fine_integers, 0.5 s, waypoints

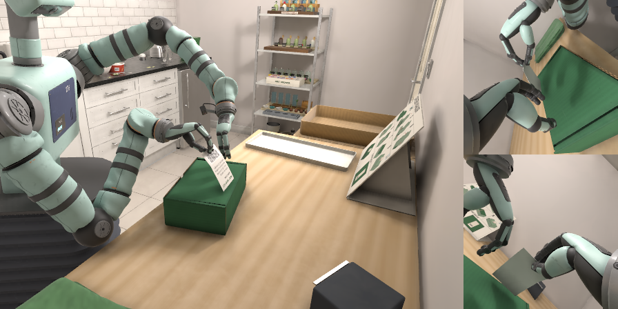R 477 -101 188, 66 -32 -68, 61 -29 74, 0, tips 13 34 103, 17 43 104, 4 42 104. L 536 -8 136, 18 -16 -97, 21 97 -12, 40, tips 13 -13 105, 18 -65 106, 3 -66 105. Base. Camera 429 -884 528, 13 90 -41, 99 -13 2
47663,-10087,18778,20180,12677,5557,0,1282,3368,10313,1718,4263,10396,384,4238,10427,53567,-815,13618,2895,29275,-2093,3987,1257,-1311,10457,1756,-6545,10554,339,-6571,10525,0,0,0

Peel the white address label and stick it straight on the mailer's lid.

44688,-7866,14442,19947,12925,5794,0,1377,4330,9961,1680,3655,10134,363,3940,10277,53593,-836,13623,2893,29276,-2081,4024,1284,-1302,10440,1760,-6563,10556,317,-6564,10551,6,8,4
